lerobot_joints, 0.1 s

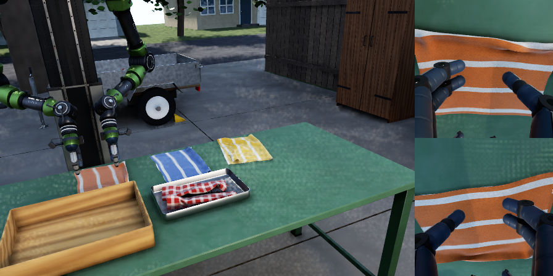R joints -57 -23 101 -39 -60 -108, 273 -41 86, -1 0 -100, -100 0 1, 49, tips 0 -34 146, 12 32 147, -12 33 147. L joints -41 -31 106 -35 -47 -121, 275 115 87, 0 0 -100, 100 -1 0, 49, tips 0 33 146, 12 -33 147, -12 -32 147. Torso joints 838. Base. Camera 1547 92 673, -87 30 -39, 35 94 -5
{"right_j1.pos": -57.1, "right_j2.pos": -22.7, "right_j3.pos": 100.7, "right_j4.pos": -38.6, "right_j5.pos": -60.1, "right_j6.pos": -108.4, "right_grip.pos": 39, "right_thumb_x.pos": 0.0, "right_thumb_y.pos": -34.1, "right_thumb_z.pos": 145.7, "right_index_x.pos": 11.5, "right_index_y.pos": 32.3, "right_index_z.pos": 147.0, "right_middle_x.pos": -11.5, "right_middle_y.pos": 32.8, "right_middle_z.pos": 146.6, "left_j1.pos": -41.3, "left_j2.pos": -31.2, "left_j3.pos": 105.6, "left_j4.pos": -35.2, "left_j5.pos": -47.5, "left_j6.pos": -120.9, "left_grip.pos": 39, "left_thumb_x.pos": 0.0, "left_thumb_y.pos": 33.5, "left_thumb_z.pos": 145.8, "left_index_x.pos": 11.5, "left_index_y.pos": -32.6, "left_index_z.pos": 147.1, "left_middle_x.pos": -11.5, "left_middle_y.pos": -32.3, "left_middle_z.pos": 147.1, "t1.pos": 837.6, "forward.pos": 0.0, "left.pos": 0.0, "turn_left.pos": 0.0}

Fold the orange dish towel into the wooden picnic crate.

{"right_j1.pos": -58.0, "right_j2.pos": -23.0, "right_j3.pos": 101.1, "right_j4.pos": -39.0, "right_j5.pos": -60.7, "right_j6.pos": -107.5, "right_grip.pos": 40, "right_thumb_x.pos": 0.0, "right_thumb_y.pos": -33.6, "right_thumb_z.pos": 145.8, "right_index_x.pos": 11.5, "right_index_y.pos": 32.6, "right_index_z.pos": 147.0, "right_middle_x.pos": -11.5, "right_middle_y.pos": 32.8, "right_middle_z.pos": 146.7, "left_j1.pos": -42.1, "left_j2.pos": -31.7, "left_j3.pos": 106.0, "left_j4.pos": -35.9, "left_j5.pos": -47.6, "left_j6.pos": -119.8, "left_grip.pos": 39, "left_thumb_x.pos": 0.0, "left_thumb_y.pos": 33.1, "left_thumb_z.pos": 145.8, "left_index_x.pos": 11.5, "left_index_y.pos": -32.6, "left_index_z.pos": 147.1, "left_middle_x.pos": -11.5, "left_middle_y.pos": -32.0, "left_middle_z.pos": 147.1, "t1.pos": 837.6, "forward.pos": 12.8, "left.pos": -3.1, "turn_left.pos": 2.2}
